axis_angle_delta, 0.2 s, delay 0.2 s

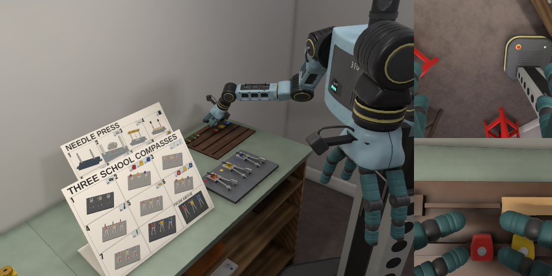R 392 -629 44, 33 -38 -87, -75 -66 0, 26, tips 19 -21 109, 19 21 109, -19 21 109, -19 -21 109. L 352 447 469, 0 0 -100, 0 -100 0, 112, tips 19 66 131, 19 -66 131, -19 -66 131, -19 66 131. Base. Camera 622 794 814, -12 -85 -51, -98 17 -5

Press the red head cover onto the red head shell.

right position: 0.0 0.2 -1.0; rotation: -0.08 0.13 0.99 0.5; gripper: 2.6; thumb: 0.0 0.0 0.0; index: 0.0 0.0 0.0; middle: 0.0 0.0 0.0; ring: 0.0 0.0 0.0
left position: 0.0 0.0 0.0; rotation: -0.30 -0.86 0.42 0.1
base: 0.0 0.0 0.0
